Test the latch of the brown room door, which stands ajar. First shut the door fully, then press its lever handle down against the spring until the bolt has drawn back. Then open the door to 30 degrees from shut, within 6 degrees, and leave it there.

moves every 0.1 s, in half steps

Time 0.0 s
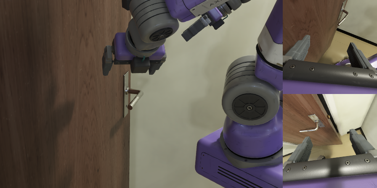C522 R536575553427568503517515597094e634497516 L492570452480565573597504523094e571500400

R500500500500500500460
R496502495504496499460 L501500497
R493506488508490499460 L505500496
R487512479514482497500 L508500493
R483516474519476494460 L511500489
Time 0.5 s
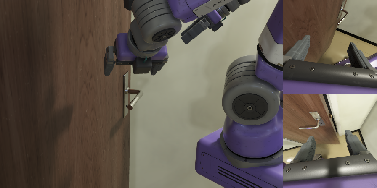C522 R534577549428569501508507599067e633497517 L494570451480565573597504523094e572500400

R476520467525472492468 L514500486
R470524456526472494500 L517500483
R468526452524472495500 L519500482
R468528452524470495500 L518500480
R467528455526470494500 L518500480
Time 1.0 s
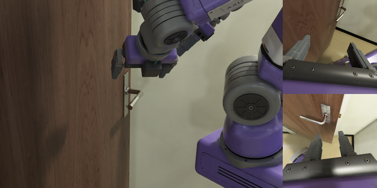C522 R527583539431573499484486598042e626497520 L498570447480565573597504523094e578501400

R464528454525472492500 L519500482
R464526454525472492500 L519500482
R462526455524472495500 L518500480
R463526457524472495500 L518500480
R462526459525472492500 L519500482
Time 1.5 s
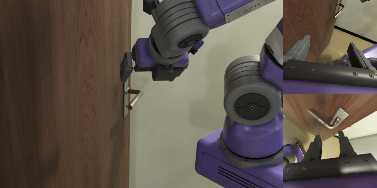C522 R516591526437578499455465582042e612497520 L503570441480565573597504523094e583503401

R460524460525472492500 L519500482
R460526458524470495500 L518500480
R458524461524470495500 L518502480
R458524465526472494500 L519500482
R452522467526472494500 L519500482
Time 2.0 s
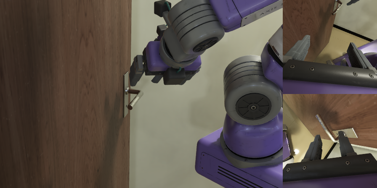C522 R505598516442581501434452557042e595498511 L508570436480565573597504523094e589504402

R449522471524472495500 L518500480
R451518481523472493500 L517500483
R457512489525472492500 L514500486
R464508495522474496500 L511500489
R474504500516480498500 L507500491
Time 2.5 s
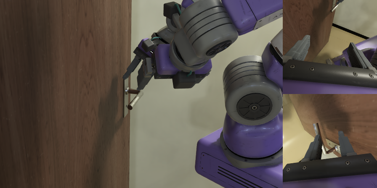C522 R493601512446584504420447528042e582502503 L512570432480565573597504523094e592506403

R484502504510488498500 L504500494
R494500502
hold
hold
R498500501
R493500503500502500500
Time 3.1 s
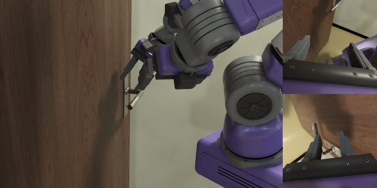C522 R492601512446584505419447524042e580503503 L512570432480566573597504523094e593506403

R484500504
R474500506500498500500
R466500512500494500500
R453502517500492500500
R440500517500490500500
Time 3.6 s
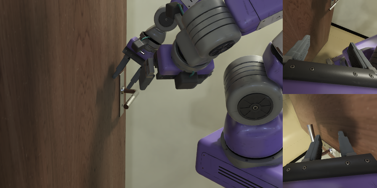C522 R485601514446584503418447521042e575506506 L513570431480565573597504523094e593506403

R432502519500488500500
R429500517500488500500
R431500517500488500500
R434500513500488500500
R440500511501490502500
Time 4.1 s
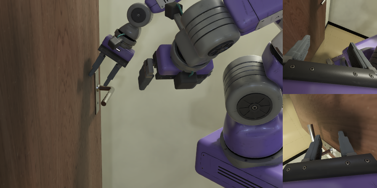C522 R467601518447585497416448512042e564518513 L512570432480565573597504523094e593506403

R447500508499490503500
R455500505498492501500
R461500505500494500500
R467500503501494502500
R473500502501494502500
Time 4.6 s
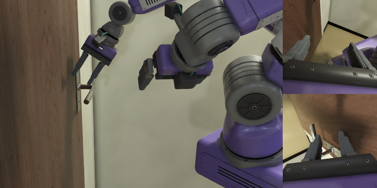C522 R455602520447584493415447506042e556528516 L512570432480566573597504523094e593506403

R477498503500496500500
R481500501500496500500
R483500500
R478502500501498502500
R477502501501498502500
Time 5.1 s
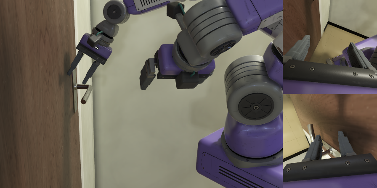C522 R451601520448585491415448503041e553533516 L513570432480565573597504523094e593506403

R478502500
R480502499501498502500
R483500500
R489500500500498500500 L500500500
R487500501
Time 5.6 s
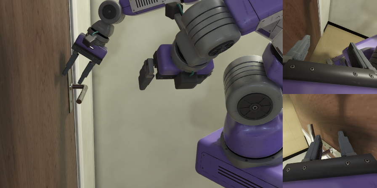C522 R448601521448585491415448502041e551536516 L513570432480565573597504523094e593506403

R485500500
R483502500501498502500
R478502500
hold
R477502501
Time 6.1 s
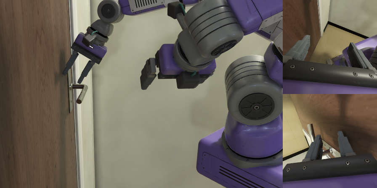C522 R448601521448585490414448501040e550538515 L513570431480565573597504523094e593506403

R477502501500498504500
hold
hold
R489504500501500502500
R504506500500500500500
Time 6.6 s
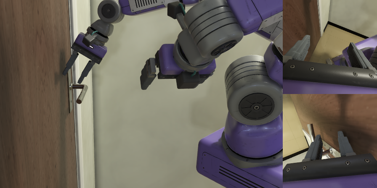C522 R448601521448585490414448501041e551537516 L513570432480565573597504523094e593506403

R526512500500500494500
R548522500499500487500
R545532499500502485500e510490509
R527548498500502485500e495512504
R503560497500502489500
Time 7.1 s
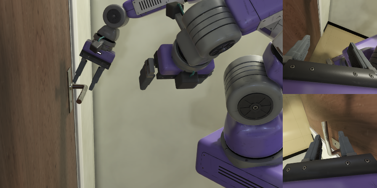C522 R457609520457590490410457502042e553534517 L513570432480565573597504523094e593506403

R487558494
R482556492499500498500
R481552495499500498492
R481544497
R486532497
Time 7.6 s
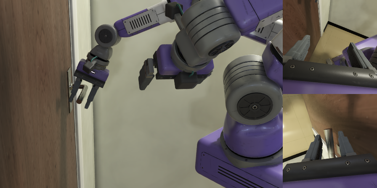C522 R452623519460591490408460502034e546546516 L512570432480566573597504523094e593506403

R493516499
hold
hold
R499500498500500500466
hold
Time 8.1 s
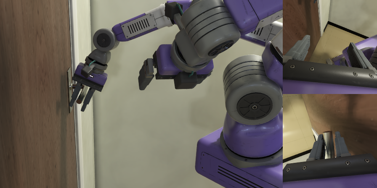C522 R451625519460591490409460502027e546548515 L512570432480566573597504523094e593506403

hold
R500500500
hold
hold
R499506503511496500500
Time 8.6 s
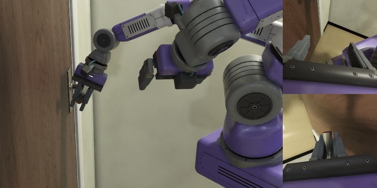C522 R451625519459591490409459504020e546548515 L512570432480566573597504523094e593506403

R499516507519496499500
R499528513531494496500
R499536520539494495500
R499540524543494496500
R499540529543494496500
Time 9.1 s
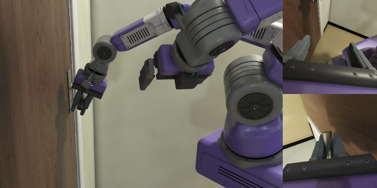C522 R451630522459590514409459494020e543548505 L513570431480565573597504523094e593506403

R500538532542496496500
R500538537541496494500
R499538541541496494500
R499536546539496495500
R499530541530496494500
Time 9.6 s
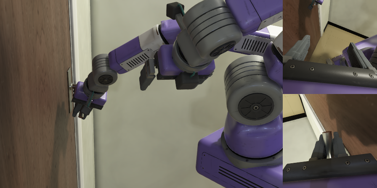C522 R451636528460579545409465480020e540556489 L513570431480565573597504523094e593506403

R500526537519496494500
R499522530
hold
hold
R510520524501500493500
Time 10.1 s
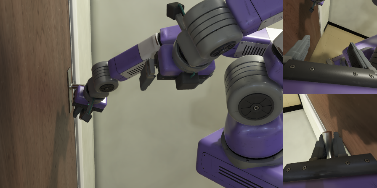C522 R451637530459576551409466477020e540558486 L513570431480565573597504523094e593506403

R524520523501502493500
R543520522501506493500
R561518519501510493500
R574514507495512493500
R577510497487512494500
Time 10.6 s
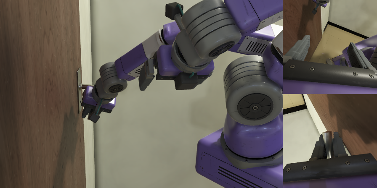C522 R461637529462577552408466483020e542550480 L513570431480565573597504523094e593506403

R574502486475510497500
R574496475468510500500
R571492472466510501500
R567490469466510501500
R561486469464510501500
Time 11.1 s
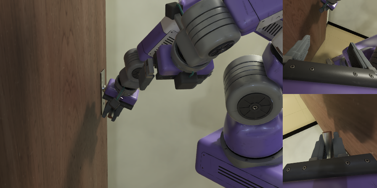C522 R478633520463587532408460503020e551530485 L513570431480565573597504523094e593506403

R560484467464510501500
R561480465465510503500
R565478463467510504500
R575478461472512505500
R583482460477512503500
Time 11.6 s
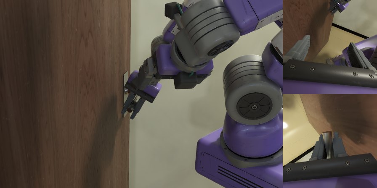C522 R493626510458590508413458526020e564514499 L512570432480566573597504523094e593506403

R591490457489514500500
R592498457497514497500
R592500455500514496500
R587500452501514497500
R574500458503512497500
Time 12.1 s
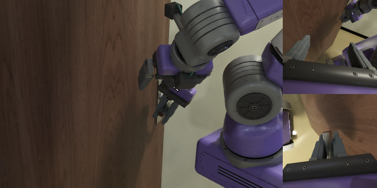C522 R517625499458590509420458543020e575505487 L512570432480566573597504523094e593506403

R561500463503508497500
R543500472501506497500
R529500480500502496500
R513500490
hold
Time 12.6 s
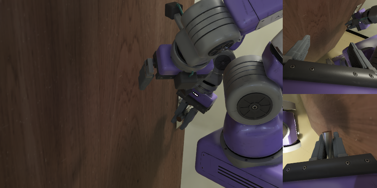C522 R528625492459590512423459549020e580503478 L512570432480566573597504523094e593506403

R499500498501496497500
hold
hold
R501500497501496497522
hold
hold
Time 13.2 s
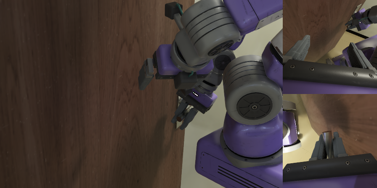C522 R528625492459590512423459549021e580503478 L512570432480566573597504523094e593506403

hold
hold
hold
R501498502
R504492500
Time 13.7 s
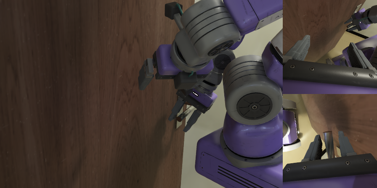C522 R528625492460591512422459547042e581503478 L512570432480566573597504523094e593506403

R509482496500500500512
R513470495
R517458495500500500531
R521446494
R523438493502500499527
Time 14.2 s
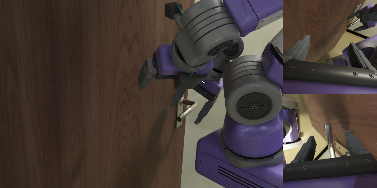C522 R533614491460591512422459547080e593497477 L512570432480566573597504523094e593506403

R523434493
R521434494e585484503
R516446496
R506462500500502500500
R502480499
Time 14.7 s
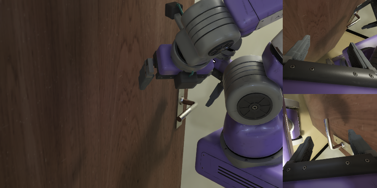C522 R537600490460591512422459547087e612493477 L512570432480566573597504523094e593506403

hold
hold
hold
hold
hold
